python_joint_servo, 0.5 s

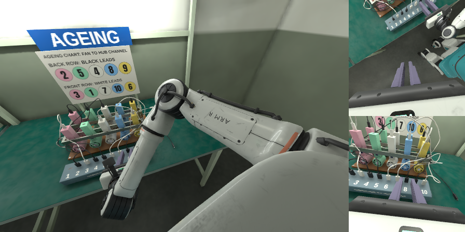R joints 89 -9 -130 101 -145 95 -39, 496 -4 77, 86 -18 -49, -21 -98 0, 28. L joints 119 67 -84 120 117 -111 25, 329 291 340, 0 0 -100, -56 -83 0, 14. Torso joints 389. Base. Head -31 42. Camera 141 -43 565, 63 -39 -67, -52 -85 0
right.servo_j([1.554, -0.163, -2.275, 1.763, -2.538, 1.665, -0.681])
right.gripper.move(0.028)
left.servo_j([2.072, 1.172, -1.472, 2.098, 2.045, -1.939, 0.436])
left.gripper.move(0.014)
torso.move(0.389)
base.move(0.000, 0.000, 0.000)
head.move(-0.546, 0.735)

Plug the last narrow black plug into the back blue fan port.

right.servo_j([1.686, 0.094, -2.020, 2.048, -2.231, 1.660, -0.770])
left.servo_j([2.075, 1.169, -1.470, 2.095, 2.048, -1.942, 0.438])
torso.move(0.388)
head.move(-0.547, 0.735)
